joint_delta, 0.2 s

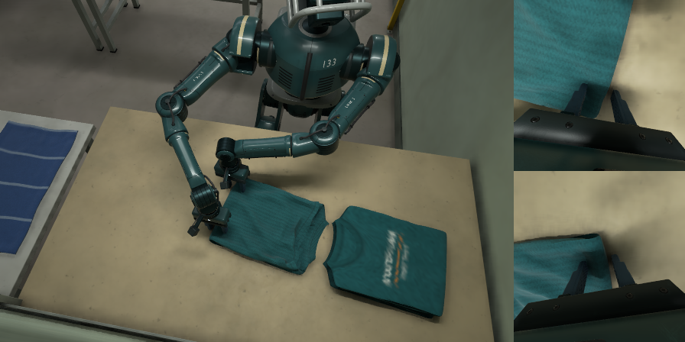R joints 78 35 -90 72 -94 71 42, 574 -200 819, 10 13 -99, -8 -99 -14, 44. L joints 79 -24 -100 56 -103 86 71, 411 -174 819, 11 13 -99, -18 -97 -15, 44. Torso joints 361. Base. Camera 924 1 1934, -47 -9 -88, -20 98 1

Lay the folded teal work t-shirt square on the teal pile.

R497501502502501494500481 L499500499497501503496481 B500500500
